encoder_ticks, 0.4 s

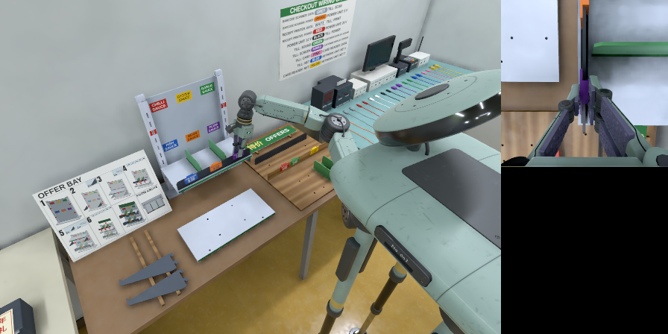R joints 26 101 -79 79 -70 92 -46, 778 202 193, -5 26 -96, 98 21 1, 10. Torso joints 616. Base. Camera -163 526 983, 69 -28 -66, -41 -91 -5
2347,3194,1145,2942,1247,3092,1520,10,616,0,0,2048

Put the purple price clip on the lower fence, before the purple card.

2349,3188,1141,2946,1244,3087,1519,0,616,0,0,2048
